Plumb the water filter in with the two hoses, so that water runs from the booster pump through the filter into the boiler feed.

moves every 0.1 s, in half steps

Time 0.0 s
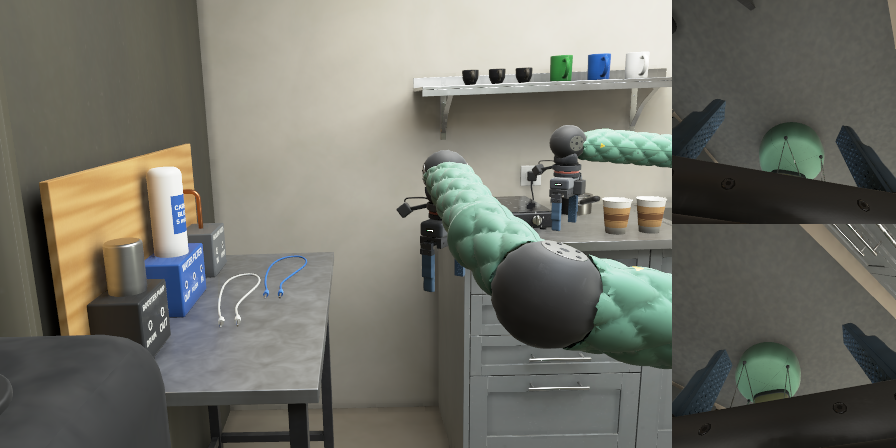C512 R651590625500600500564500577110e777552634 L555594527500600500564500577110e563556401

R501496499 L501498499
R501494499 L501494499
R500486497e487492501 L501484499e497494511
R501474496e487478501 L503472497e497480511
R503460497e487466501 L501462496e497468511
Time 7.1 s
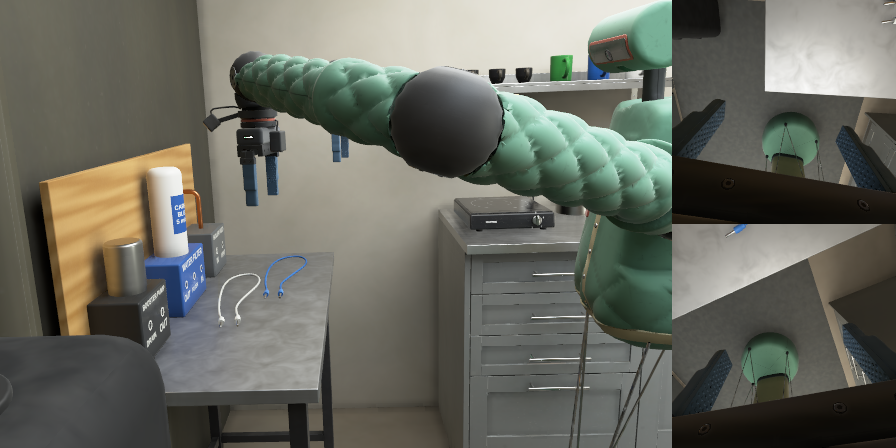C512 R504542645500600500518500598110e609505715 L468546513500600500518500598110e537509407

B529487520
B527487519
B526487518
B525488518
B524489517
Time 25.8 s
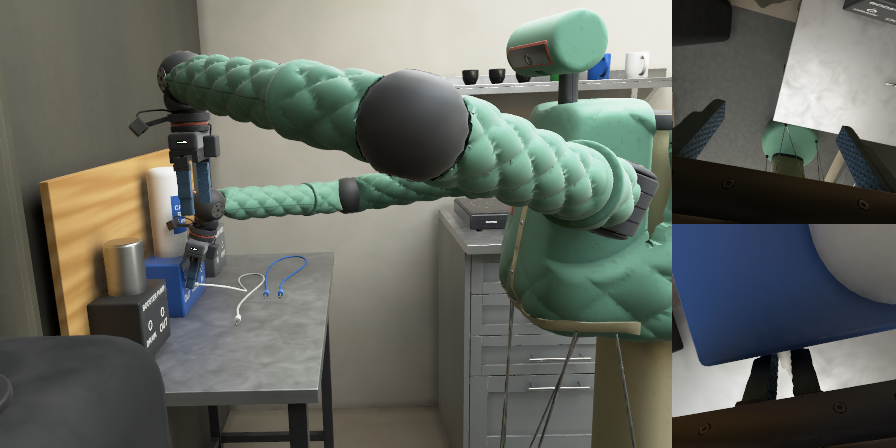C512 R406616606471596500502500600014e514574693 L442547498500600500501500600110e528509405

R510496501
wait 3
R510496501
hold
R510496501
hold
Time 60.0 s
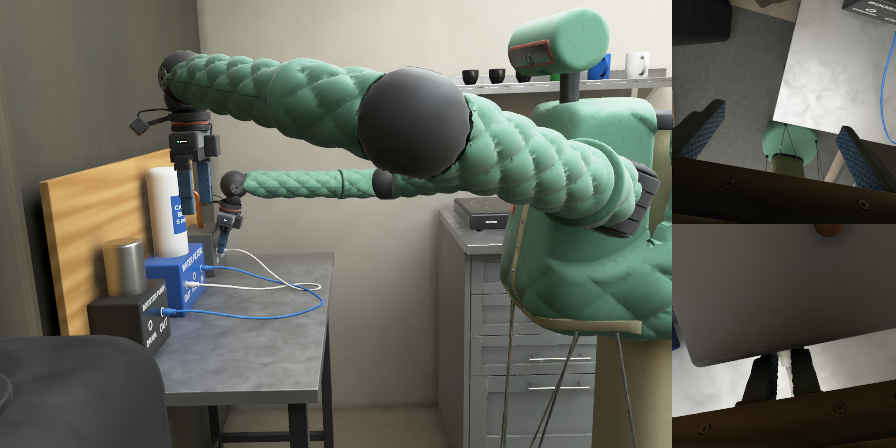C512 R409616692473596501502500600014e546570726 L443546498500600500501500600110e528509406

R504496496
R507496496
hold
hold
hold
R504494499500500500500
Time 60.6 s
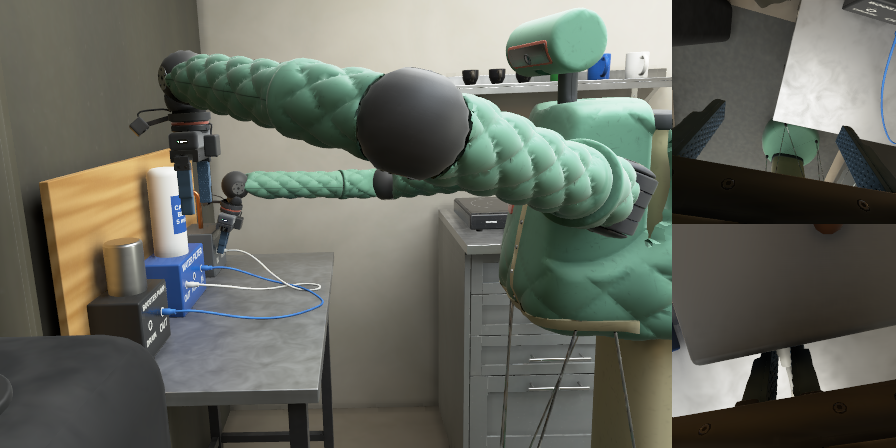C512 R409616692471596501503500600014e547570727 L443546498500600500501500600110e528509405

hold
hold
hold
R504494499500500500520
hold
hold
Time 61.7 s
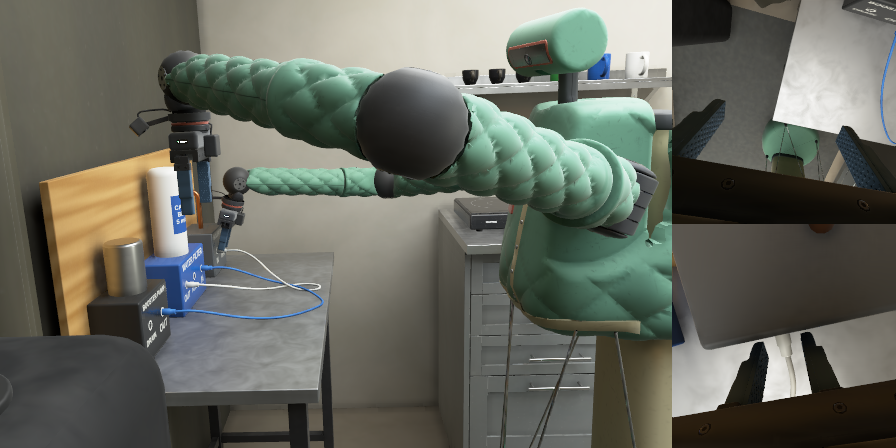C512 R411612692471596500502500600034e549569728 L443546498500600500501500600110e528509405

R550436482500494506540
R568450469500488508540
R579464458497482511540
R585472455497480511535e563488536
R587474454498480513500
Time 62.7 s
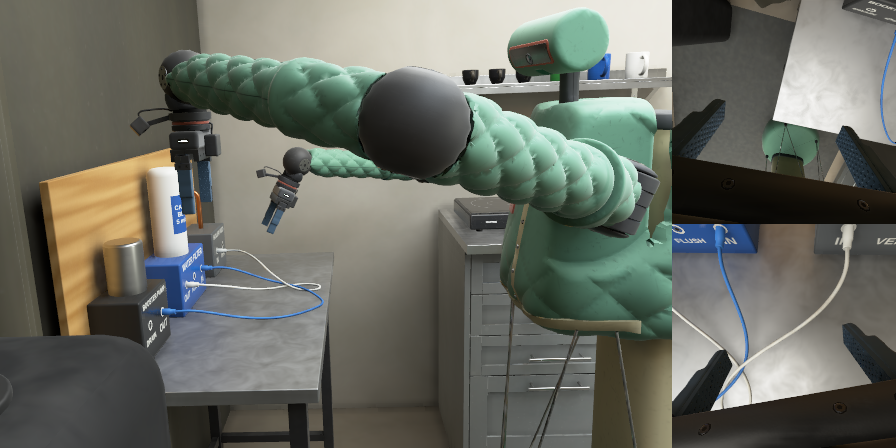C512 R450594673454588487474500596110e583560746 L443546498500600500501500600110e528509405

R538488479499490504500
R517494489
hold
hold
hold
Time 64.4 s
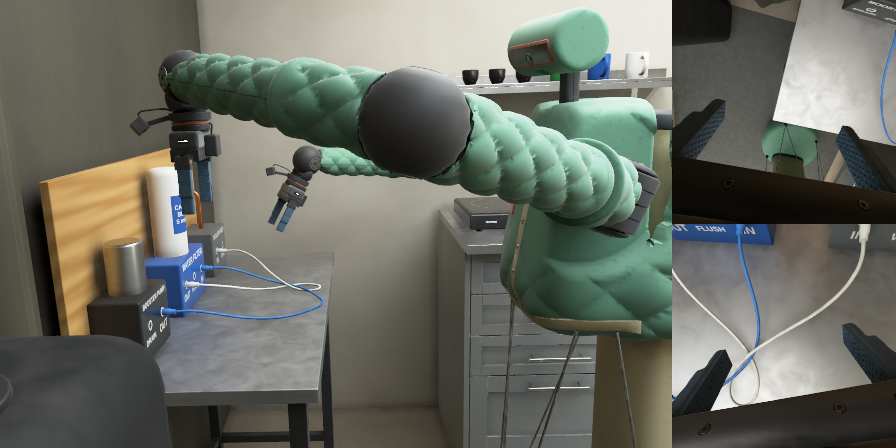C512 R455593670453587484469500595110e587559747 L443546498500600500501500600110e528509405

done
